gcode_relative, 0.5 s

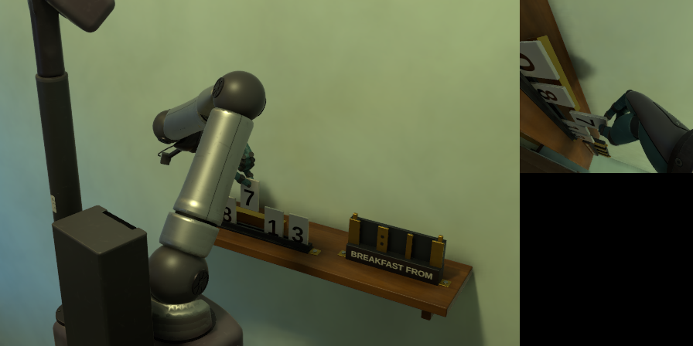R 479 234 146, 18 -72 -67, 97 24 0, 0, tips 15 38 124, 16 54 125, 6 44 67, -10 40 59, -21 40 53. Camera -673 -927 935, 65 63 -43, 70 -71 0

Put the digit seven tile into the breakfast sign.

G91 G1 X30.2 Y-86.0 Z44.3 A0.4 B-1.3 C0.0 S0.5
M100 (middle) 0.1 1.3 -3.5
M100 (ring) -0.8 1.6 -1.8
M100 (little) -0.4 1.1 -1.7
